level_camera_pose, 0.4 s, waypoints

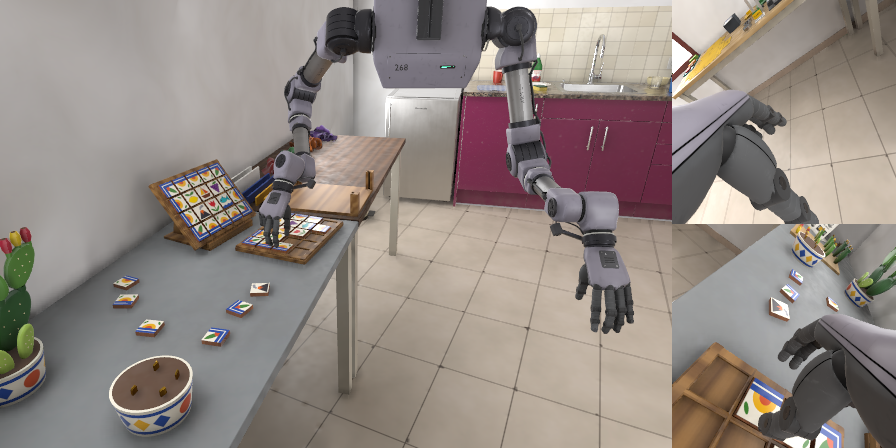R -179 610 1256, -1 100 0, -38 -1 -92, 64, tips 15 8 124, 24 86 126, 5 86 125, -11 40 66, -27 38 59. L 538 593 834, 0 100 0, 10 0 99, 96, tips 15 12 123, 26 -105 124, 5 -106 125, -16 -106 122, -40 -102 103. Base. Camera 676, -1 41 91, 100 2 0
R455653564499600500462499408064t500500500i500500500m500500500r500500500l500500500 L634648458500600500510500599096t500500500i500500500m500500500r500500500l500500500 B500500500

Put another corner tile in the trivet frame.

R446649531500600500467500406065t500499500i500501500m500501500
